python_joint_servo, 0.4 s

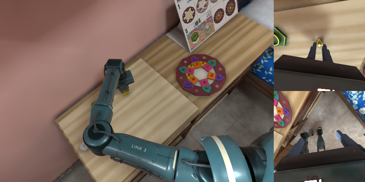R joints 105 52 -89 121 -75 97 -110, 371 -189 1053, 0 0 -100, 0 -100 0, 110. L joints 78 72 -90 81 88 -77 27, 457 486 868, 0 -1 -100, 30 -95 1, 20. Torso joints 390. Base. Camera 45 357 1668, 44 8 -89, -5 -99 -11
right.servo_j([1.841, 0.909, -1.546, 2.104, -1.306, 1.689, -1.928])
right.gripper.move(0.110)
left.servo_j([1.359, 1.252, -1.575, 1.418, 1.541, -1.352, 0.474])
left.gripper.move(0.020)
torso.move(0.390)
base.move(0.000, 0.000, 0.000)

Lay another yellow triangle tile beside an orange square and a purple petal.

left.servo_j([1.329, 1.241, -1.581, 1.404, 1.537, -1.316, 0.472])
